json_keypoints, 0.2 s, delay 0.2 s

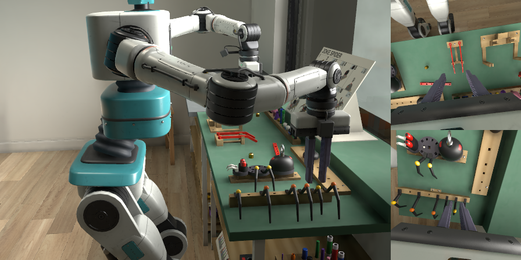R 497 -277 76, 1 1 -100, 100 2 1, 22. L 410 192 137, 0 0 -100, -2 100 0, 64. Base. Camera 161 -1146 497, 4 95 -31, 100 -5 -2
{"right": {"points": [495.9, -278.0, 195.9, 475.8, -277.1, 75.8, 517.8, -276.2, 76.1]}, "left": {"points": [409.9, 191.8, 257.2, 409.0, 233.9, 137.3, 410.7, 150.3, 137.1]}, "base": [0.0, 0.0, 0.000]}

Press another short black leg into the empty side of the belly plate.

{"right": {"points": [496.7, -277.1, 187.5, 475.1, -275.9, 67.6, 517.1, -275.0, 67.4]}, "base": [-0.1, -0.1, 0.000]}
